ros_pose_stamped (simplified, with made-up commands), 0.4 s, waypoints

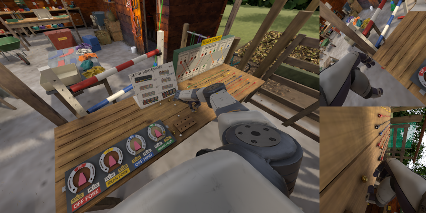R 419 -620 888, -69 -15 -71, 19 -98 2, 15, tips 18 26 106, 17 68 108, 7 43 74, -10 40 66, -22 39 59. L 530 400 1196, 0 0 -100, -94 34 0, 67, tips 15 -6 124, 24 -87 126, 6 -88 125, -10 -41 66, -22 -39 60. Base. Camera 115 -44 1574, 55 -37 -75, -55 -83 0
right_pose: {position: {x: 0.4188, y: -0.6198, z: 0.8878}, orientation: {x: 0.921, y: 0.083, z: -0.378, w: 0.047}}
right_gripper: {position: 0.0145}
right_thumb: {thumb_x: 0.0176, thumb_y: 0.0260, thumb_z: 0.1064}
right_index: {index_x: 0.0174, index_y: 0.0676, index_z: 0.1078}
right_middle: {middle_x: 0.0066, middle_y: 0.0433, middle_z: 0.0744}
right_ring: {ring_x: -0.0096, ring_y: 0.0401, ring_z: 0.0659}
right_little: {little_x: -0.0216, little_y: 0.0390, little_z: 0.0591}
left_pose: {position: {x: 0.5299, y: 0.3999, z: 1.1960}, orientation: {x: -0.573, y: 0.820, z: -0.001, w: 0.001}}
left_gripper: {position: 0.0667}
left_thumb: {thumb_x: 0.0147, thumb_y: -0.0059, thumb_z: 0.1244}
left_index: {index_x: 0.0242, index_y: -0.0872, index_z: 0.1255}
left_middle: {middle_x: 0.0062, middle_y: -0.0881, middle_z: 0.1249}
left_ring: {ring_x: -0.0099, ring_y: -0.0406, ring_z: 0.0658}
left_little: {little_x: -0.0217, little_y: -0.0395, little_z: 0.0595}
base: {forward: 0.0000, left: 0.0000, turn_left: 0.000}

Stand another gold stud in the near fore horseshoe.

right_pose: {position: {x: 0.4184, y: -0.6202, z: 0.8595}, orientation: {x: 0.919, y: 0.088, z: -0.381, w: 0.046}}
right_gripper: {position: 0.0143}
right_thumb: {thumb_x: 0.0176, thumb_y: 0.0259, thumb_z: 0.1064}
right_index: {index_x: 0.0166, index_y: 0.0671, index_z: 0.1078}
right_middle: {middle_x: 0.0066, middle_y: 0.0433, middle_z: 0.0745}
right_ring: {ring_x: -0.0096, ring_y: 0.0401, ring_z: 0.0660}
right_little: {little_x: -0.0212, little_y: 0.0391, little_z: 0.0588}
left_pose: {position: {x: 0.5298, y: 0.3999, z: 1.1961}, orientation: {x: -0.573, y: 0.820, z: -0.001, w: 0.001}}
left_thumb: {thumb_x: 0.0148, thumb_y: -0.0060, thumb_z: 0.1244}
left_index: {index_x: 0.0241, index_y: -0.0872, index_z: 0.1255}
left_middle: {middle_x: 0.0063, middle_y: -0.0879, middle_z: 0.1249}
left_ring: {ring_x: -0.0099, ring_y: -0.0406, ring_z: 0.0656}
left_little: {little_x: -0.0210, little_y: -0.0394, little_z: 0.0590}
